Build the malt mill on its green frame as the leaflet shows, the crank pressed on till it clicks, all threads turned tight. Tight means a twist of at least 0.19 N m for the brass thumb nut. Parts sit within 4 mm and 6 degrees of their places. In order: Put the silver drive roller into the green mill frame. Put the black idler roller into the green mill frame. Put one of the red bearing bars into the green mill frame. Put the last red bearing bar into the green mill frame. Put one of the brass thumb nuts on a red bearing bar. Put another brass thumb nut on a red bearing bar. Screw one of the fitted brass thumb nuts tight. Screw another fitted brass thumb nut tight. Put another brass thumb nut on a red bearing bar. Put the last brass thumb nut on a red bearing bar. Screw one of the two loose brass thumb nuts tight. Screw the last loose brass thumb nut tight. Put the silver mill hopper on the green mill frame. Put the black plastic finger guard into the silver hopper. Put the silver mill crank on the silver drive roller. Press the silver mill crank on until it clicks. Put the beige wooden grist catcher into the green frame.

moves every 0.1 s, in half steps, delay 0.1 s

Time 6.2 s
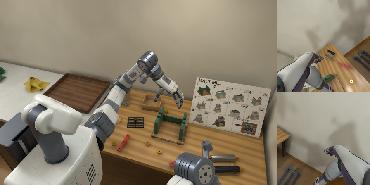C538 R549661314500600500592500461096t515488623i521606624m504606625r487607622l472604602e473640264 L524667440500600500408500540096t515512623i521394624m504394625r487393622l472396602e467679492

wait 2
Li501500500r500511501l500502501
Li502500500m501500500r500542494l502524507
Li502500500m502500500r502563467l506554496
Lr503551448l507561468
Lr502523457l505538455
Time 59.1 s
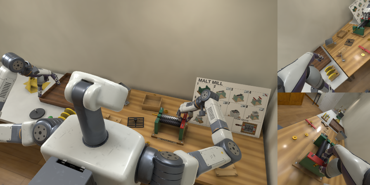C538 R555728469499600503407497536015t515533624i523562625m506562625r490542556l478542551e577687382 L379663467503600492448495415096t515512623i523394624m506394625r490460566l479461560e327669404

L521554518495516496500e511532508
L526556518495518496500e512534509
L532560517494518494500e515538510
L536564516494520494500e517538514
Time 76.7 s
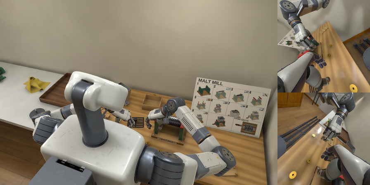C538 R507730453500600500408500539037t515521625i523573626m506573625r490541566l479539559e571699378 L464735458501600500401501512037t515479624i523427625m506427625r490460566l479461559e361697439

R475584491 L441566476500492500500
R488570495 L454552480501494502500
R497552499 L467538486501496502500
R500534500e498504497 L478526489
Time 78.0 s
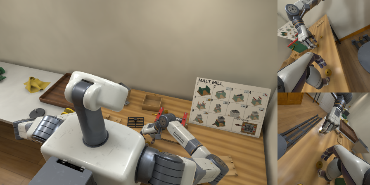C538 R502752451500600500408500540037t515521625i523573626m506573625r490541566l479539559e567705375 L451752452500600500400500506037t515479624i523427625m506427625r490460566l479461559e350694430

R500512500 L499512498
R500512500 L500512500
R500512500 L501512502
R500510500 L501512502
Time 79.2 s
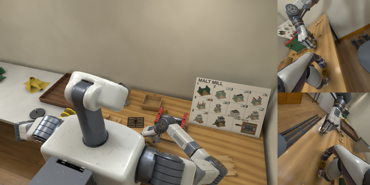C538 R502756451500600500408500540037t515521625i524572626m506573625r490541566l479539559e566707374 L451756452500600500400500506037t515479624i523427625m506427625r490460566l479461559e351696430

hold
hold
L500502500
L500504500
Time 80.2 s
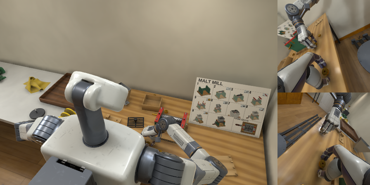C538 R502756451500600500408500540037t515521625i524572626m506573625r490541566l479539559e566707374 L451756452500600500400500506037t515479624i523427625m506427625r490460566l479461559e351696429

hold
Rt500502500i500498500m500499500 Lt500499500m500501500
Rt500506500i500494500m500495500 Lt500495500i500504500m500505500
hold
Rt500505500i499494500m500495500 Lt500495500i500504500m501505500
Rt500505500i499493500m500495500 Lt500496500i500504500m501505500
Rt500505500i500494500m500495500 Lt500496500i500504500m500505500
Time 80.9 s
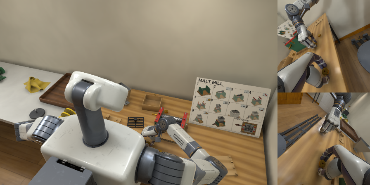C538 R502756451500600500408500540025t515526625i524565626m506567625r490541566l479539559e566707374 L451756452500600500400500506027t515474624i523432625m506433625r490460566l479461559e351696429

Rt500505500m500495500 Lt500496500i500504500m500506500
Rt500500499i500499499m500495500 Lt500495500i500504500m500506500
Rt500503499i499497499m500499500 Lt500500499i500504501m500501500
Rt500509498i499494499m500498499 Lt500500499i500504500
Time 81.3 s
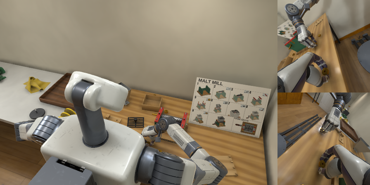C538 R502756451500600500408500540021t515527625i524563626m506562626r490541566l479539559e566707374 L451756452500600500400500506020t515472625i523436625m507438626r490460566l479461559e351696429

Rt501515496i499492498m500497498r500500497l500500497 Lt500496499i500500499m500503499
Rt501518495i499491497m500494497l501500497 Lt501489498i500501499m500506498r500500499l500500499
Rr500500497 Lt501486498i499503499m500507498r500500497l501500497
Rt502516496i498491497r500500497l501501498 Li499505499
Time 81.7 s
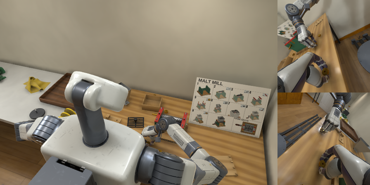C538 R502756451500600500408500540018t515529624i524561626m506562625r490540563l479539557e566707374 L451756452500600500400500506019t515471624i524437625m507438626r490460565l479461559e351696429

Rl501501498 Lt500489497m499507497r500500497l501499497
Rr500500497l500500498 Lr500500497l501500498
Rr500500497l500500498 Lt500488497m499508497l500500498
Lr500500497l500500498
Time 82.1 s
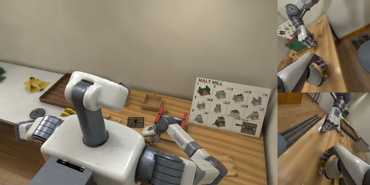C538 R502756451500600500408500540018t515529625i524561626m507562625r490540560l479540554e566707374 L451756452500600500400500506018t515471624i523437625m506438626r490460561l479461555e351696429

R500486500r500501497l500501498 L500486500t500488497i499505498l500500498
R500466500 L503462501500498500500i499506498r500499497l500499498
R500436500 L516444505500484500500t500487496l500499498
R500410500r499501499l500501499 L535436510500466500500r500499498
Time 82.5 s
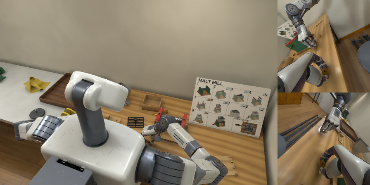C538 R502752451500600500408500540018t515529625i524561626m507562625r491541557l479541552e567705375 L451751452500600500400500504018t515471625i523438625m506439626r490460558l479460553e351694430

R500390500 L551438513500452500500t500486496r500499498l500499499
R501378502 L557440516500446500500
R516376507 L560442517499442498500
R536382519500498500500 L560442517499440498500t501485496i499506498m500509496r499498499
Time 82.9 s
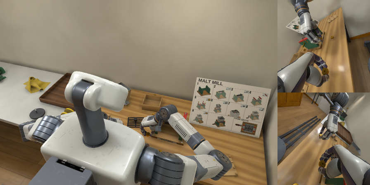C538 R502728452500600501408500540018t515529625i524561626m507562625r490542556l478542551e572697380 L461739455500600500405500470018t515471624i523438625m506438626r490459556l478459551e360703433

R566410532498496501500 L562444516500440500500
R594446546498494501500 L562444516500440500500l500499500
R611482555500494500500 L562448516500440500500
R614498558500492500500 L562452516500442500500
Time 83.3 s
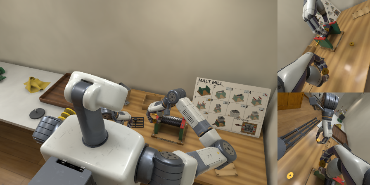C538 R517712459499600500407499537018t515529625i524561626m507562625r490542556l478542551e575688384 L474727459501600500426500433018t515471624i523438625m506439626r490457556l478458551e383713437

R613508556500492500500 L562462516498442501500
R613514556500492500500 L562470516498442501500
R607518553499494498500 L562480516501440502500
R597518547501494497500 L562488516501442502500e606482519
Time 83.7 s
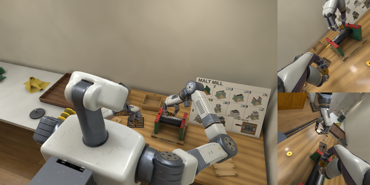C538 R541714471499600500405499532018t515529625i524561626m507562625r490542556l478542551e574683389 L487719463501600499460500408018t515471624i523438625m506439626r489457556l478458551e409715440

R572514535 L556492510500450500500e567430568
R548510524502498499500 L542496509500462500500e529390598
R529508516 L527500512500468500500e519388588
R523506512499498498500 L524502510497472499500e527406561
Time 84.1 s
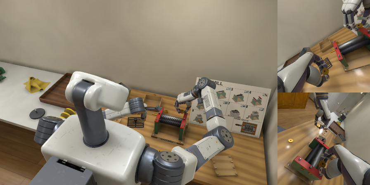C538 R554717478499600500404499529018t515529625i524561626m507562625r490542556l478542551e572679395 L497718465500600501492501400018t515471624i523438625m506439626r489457556l478458551e419698455

R523506512 L533500509497468499500e545410544
R526504513 L548500512498456501500t500485496m500508497e569400535
R521504509 L554500516500446500500e586402519
R512502505 L553498514500446500500e585422501
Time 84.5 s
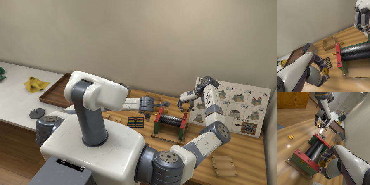C538 R559718480500600500404500529018t515529625i524561626m507562625r490542556l478542551e569676398 L505719468500600500520500402018t515471624i523438625m506439626r489457556l478458551e432678462

R503500501502500499500 L545496512500454500500e577442490
L537498509499462498500e558462486
L530500509499472498500e547474485
L522500506500480500500e530482488
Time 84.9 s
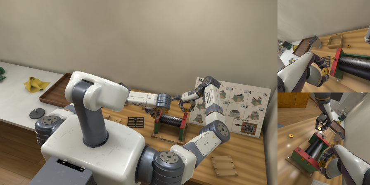C538 R560718481500600500404500528018t515529625i524561626m507562625r490542556l478542551e570676398 L514718470500600500549500413018t515471624i523438625m506438626r489457556l478458551e446669460

L513500502500488500500e523486492
R500498500
L500500500
hold
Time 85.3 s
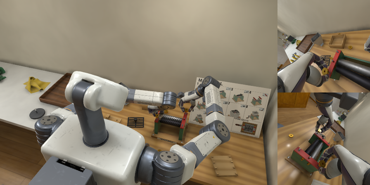C538 R560718481500600500404500529018t515529625i524561626m507562625r490542556l478542551e570676398 L516718471500600500556500417018t515471624i523438625m506438626r489457556l478458551e448667459

Rt503516495r500501499
hold
hold
R500502500498500501500 L500502500
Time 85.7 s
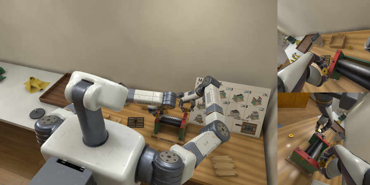C538 R560718481500600500404500529018t516529624i524562626m507562625r490543556l478542551e570676398 L516718471500600500556500417018t515471624i523438625m506438626r489457556l478458551e448667459

R500506500 L499506503498500501500
R500510500497500502500 L499508503497500504500e506492499
R500512500 L499508503496500505500e504488500
R500512500 L499508503e501488502
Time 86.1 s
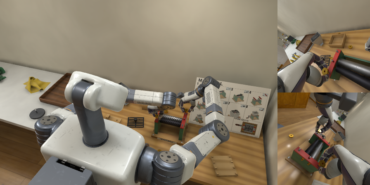C538 R560720481499600498404500529018t516530624i524562626m507562625r490543556l478542551e568676399 L516720471498600499556500417018t515471624i523438625m506438626r489457556l478458551e449666459

R500512500 L498510501497500502500e503492501
R500510500 L498508501
R500510500 L500510500
R500510500 L500510500
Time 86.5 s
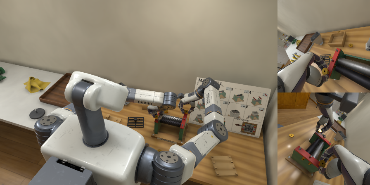C538 R560722481499600498404500529018t516530624i524562626m507562625r490543556l478542551e568677400 L516721471497600497556499417018t515471624i523438625m506438626r489457556l478458551e449666459

R500510500t501515496m499494498 L500510500
R500508500 L500508500
L500508500
R500504500499500498500 L500506500
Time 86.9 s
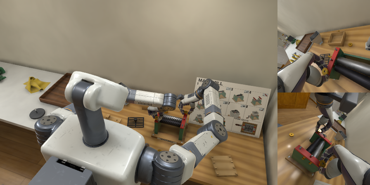C538 R560724481499600498404499529018t516529624i524562626m506562625r490543556l478542551e568677400 L516723471497600497556499417018t515471625i523438625m506439626r489457556l478458551e449667459

L500506500
hold
R502504499
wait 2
R500504500500510500500t501520494i498489497m500492497 L500506500500510500500t501480494i499508498m500510496
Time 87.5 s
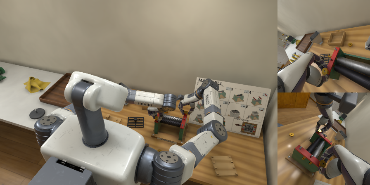C538 R560724481500600498404500529017t515529624i524562626m506562625r490543556l478542551e568677400 L516724471497600497556499417018t515471625i523438625m506439626r489457556l478458551e449667459

R500504500500526500500t501521493i498488496 L500506500500526500500t501479493m500511495
R502504499500554500500 L500504500500554500500
R502504499498584501500e548536418 L503504501500586500500e441478533
R502504499500602500500 L503506501500602500500
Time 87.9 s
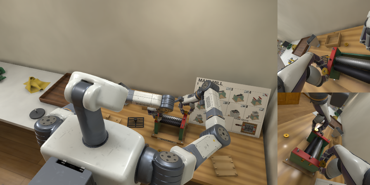C538 R560724481499600498415500553017t514530624i524561626m506562625r490543556l478542551e574683390 L516724471497600498532499405017t515471624i523438625m507439626r489457556l478458551e442664463

R500504500500604500500e533532423 L502504499500604500500e421472535
R500504500501602502500 L502504499500602500500
R501504502501600502500 L502504499500602500500
R500504500500600500500 L502504499500602500500e426482518
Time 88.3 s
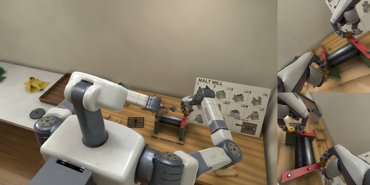C538 R560724481498600499471500596017t513530624i524561626m506563625r490543556l478542551e579688378 L516724471496600501461499408017t514471624i523439625m507439625r489457556l478458551e426660469

R500504500500600500500t505521493m500491496 L501504497497600499500
R501504502500600500500 L501504497497600499500e446474509
R501504502500596500500 L501504497499596498500e458462507
R500504500502584499500 L499504498499584498500
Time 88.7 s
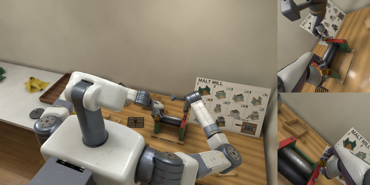C538 R560724481498600501539500592017t514530624i524561626m506562625r490543556l478542551e575692380 L516724471496600503411498455017t514471624i523439625m507439626r489457556l478458551e415654471

R500504500500574500500 L499504498500574500500
R500504500499570498500 L502504499500568500500
R500502500497570499500 L500504500499568498500
R501504502500570500500 L500504500499570498500e504562495
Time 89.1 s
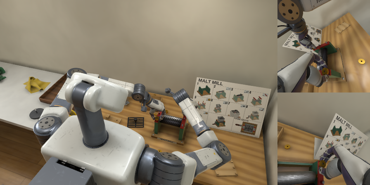C538 R560724481499600502580499560017t515530624i524561626m506562624r490543556l478542551e567695389 L516724471498600504400498505017t514471624i523439625m507439625r489457556l478458551e414654471

R501504502500570500500 L500504500500570500500e515584490
R500502500499568498500 L500504500500570500500e525588484
R499504503497566499500 L500504500498566501500e538570481
R499504503498564501500e454484549 L500504500498564501500
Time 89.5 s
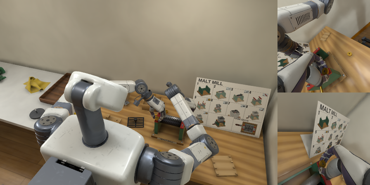C538 R560724481500600503599500515017t515530624i524561626m506562624r490543556l478542551e557694399 L516724471501600504414499552017t515471624i523438625m507439625r489457556l478458551e418670468

R497502504500562500500e487444546 L500504500500564500500
R498504501500558500500e511416544 L500504500500558500500
R503502501500550500500t503519494e511418537 L500504500500550500500
R503502501498532501500e501450522 L500504500501532502500
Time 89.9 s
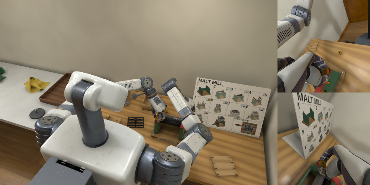C538 R560724481501600503596500473017t514530624i524562626m506563625r490543556l478542551e556681407 L516724471503600503443499582017t515471624i523438625m507439625r489457556l478458551e428671466

hold
Lt502479493i499508497
L500504500498500501500
hold
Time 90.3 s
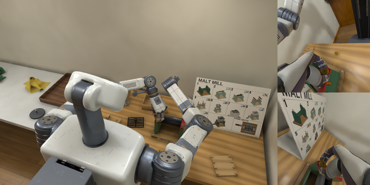C538 R560724481501600502593500464017t514530624i524561626m506562624r490543556l478542551e556678409 L516724471503600503452499587017t515471624i524438625m507439625r489457556l478458551e431670466

L501500502500500500500
hold
hold
hold
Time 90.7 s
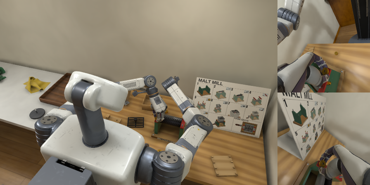C538 R560724481501600502593500464017t514530624i524561626m506562624r490543556l478542551e556678409 L516724471503600503452499588017t515471624i524438625m507439625r489457556l478458551e431670466

hold
R500502500500502500500t502510497i499494498m500495498 L500504500500502500500t501489497i499504499m499505498
Rt501500500i500499500m500499500 Lt500501500i500501500m500501500
R501502502500488500500t500498500i500502500m500502500e512496493 L500504500498488501500t500502500i500498500m500498500
R501502502500466500500t500496500i500504500m500504500 L500502500497466504500t500504500i500496500m501496500
R500500500498434501500t500495500i500508500m500507500r500499502l500499501 L499502503497434504500t500504500i500493500m500491500r500501502l500501501
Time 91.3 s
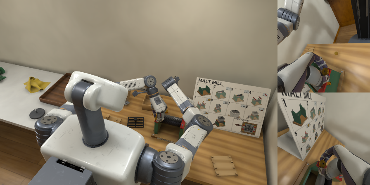C538 R560724481501600502595500469021t514528624i524563626m506564625r490543556l478542551e558678407 L516724471503600503447499585021t515473625i524437625m507437626r489457556l478458551e428671466

R500498500498408501500i500507500r500497503l500498504e573496441 L499498503498408501500i500493501r501504503l501502505e420496517
R499498498498402501500t500499500i499504500m500503501r500498506l500499503 L497496499497402499500t500501500i500497501m499496500r500501505l500501503
R499498498500412500500r500499504l501499505 L500496496496412497500r500501503l501502505
R499498498500418500500l501499504e556488439 L501498497497418499500i500501500r500499505l500500503
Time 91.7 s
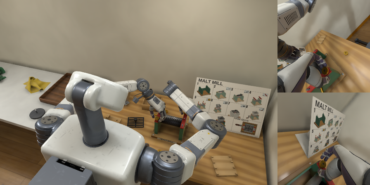C538 R560724481500600501596500529031t514524624i524570626m506570625r490540560l478540554e572677396 L516724471500600502408499539032t515476625i524430626m507430626r490459560l478459555e414669469

R502500499500420500500i500499500r500500502l501499504 L500498500497418499500m500501500l500500502e471484505
R502498499500418500500r500500502l500500502 L500498500497418499500r500499503l500500502
R502500499500418500500r500500502l500500502 L499500498497416499500r500500502
R502498499498412501500r500500502 L500498500499412498500
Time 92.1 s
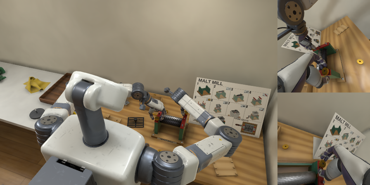C538 R560724480501600500564500577030t514524624i524569626m506570626r490540563l478539559e581674384 L515724471499600500401499483030t515476625i524431626m507431626r490459564l478460558e410667469

R502500499499408503500r500500502e533472457 L503500501499406498500l501500501
R503500501501410502500r500500502 L503500501500406500500r500501501
R504498503501414502500 L503500501500412500500l501501501
R504498503501416502500t501500500 L503500501500416500500
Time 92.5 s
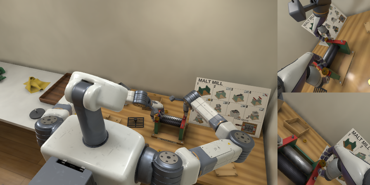C538 R560724480500600499506501600030t514524624i524569626m506570626r490540566l478539560e586670378 L516724471500600500431500427030t515476625i524431626m507431626r490459566l479460559e417672468

R502498503501418502500 L501502502501416502500e570518482
R501500502501418502500 L500502500499416503500
R501500502500418500500 L500500500499416503500
R502500499500412500500 L500502500499412503500e579514470
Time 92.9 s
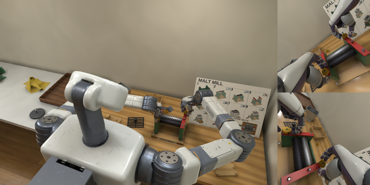C538 R560723480500600500449500586030t515524624i524569626m506570626r490540566l478539560e584671381 L516723471501600500483500401030t515476625i524431626m507431626r490460566l479461560e431676464

R500500500500404500500 L500502500499404503500e585488471
R498500501501408502500 L502502499498410501500e580460479
R498500501501430502500 L502500499501432502500e560454485
R498500501502456499500 L500500500501458502500e538466490
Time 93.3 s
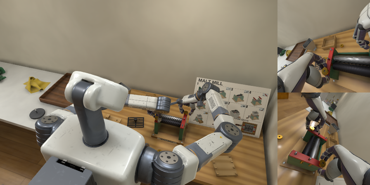C538 R560723481499600500408499540030t515524624i524569626m506570626r490540566l478539560e574671395 L516724471501600500544500410030t515476625i524431626m507431626r490460566l479461560e446671459

L500498500500480500500
hold
R502500499
hold
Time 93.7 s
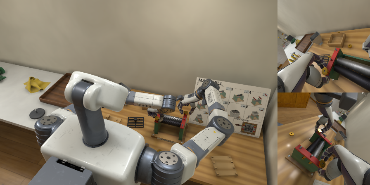C538 R560723481500600500404500528030t515524624i524569626m506570626r490540566l478539560e572670398 L516723471500600500556500417030t515476625i524431626m507431626r490460566l479461560e448669458

hold
Rt500505500i500494500m500495500 Lt500495500i500506500m500506500
Ri500493500
Rt500505500i500493500m500494500 Lt500495500i500507500m500506500
Rt500504500i500498499m500494499 Lt500495500i500507500m500501500
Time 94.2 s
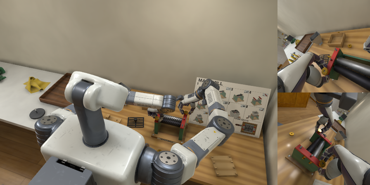C538 R560723481500600500404500528022t515528624i524564626m506565626r490540566l478539560e573670398 L516723471500600500556500417022t515472625i524436626m507435626r490460566l479461560e448669459

Rt500499500m500494500 Lt499500500i500502499m500502499
Rt500503499i500495499m500498499 Lt500493498i499505498m499505498r500500499l500500499
Rt501511497i499491498m500496498r500500498l501500498 Lt501486495i498507497m499509496r500500497l500500497
Rt501518495i498489497m500493496r500500497 Li498508498l501500497
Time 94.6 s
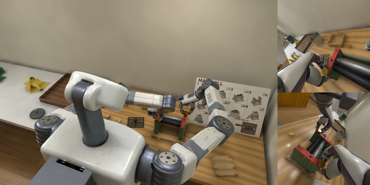C538 R560723481500600500404500528020t515528624i524563626m506563626r490540566l478539560e572670398 L516724471500600500556500417019t515471624i524438626m506436626r490460565l479461559e448669459

Rt501516495l501500497 L499500498t501486496i498509498r500500497
Rr500500497 Lm500508497r500500497l501499497
R502500499500502500500t502515495m500492497r500500497l501500497 L500500500500502500500t502485496i498509497m500509497
R500500500500504500500t502516495i498489497r500500497 L500500500498504501500t502483495i498510496r500500497l500500498
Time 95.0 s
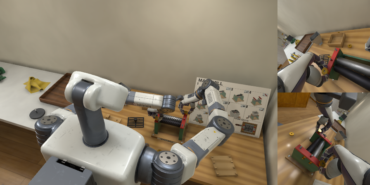C538 R560723481500600500404500528017t515530624i524562626m506563625r490540562l479539557e573670398 L516724471500600500556500417018t515470624i524438626m506437625r490460561l479461555e448669459

R500500500500508500500t502518494i498488496m499491496r500500497l500500498 L499500498500508500500t502481494i498511496m500510496r500500497l500500498
R502500499500518500500r500501497l500500498 L501500497500520500500l500500498e490482510
R502500499500532500500l500500498 L501500497500534500500r500499498l500499498e480468518
R502500499500560500500r500501498l500501498 L501498497500558500500
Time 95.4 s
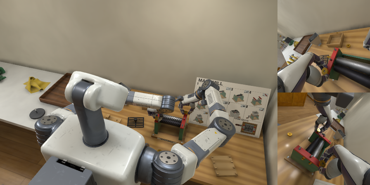C538 R560723481500600500407500537017t515530624i524562626m506562625r490540559l479539554e576671394 L516724471500600500547500412017t516470624i524438626m506437625r490460558l479460553e446666461

R502500499500584500500 L499498498500582500500r500499499l500499499e441468533
R502500499500592500500 L499500498500592500500r499499499l500499499e424484533
R500500500500588500500r499501499l500501499 L499500498500588500500
R500500500502584499500 L499498498500584500500
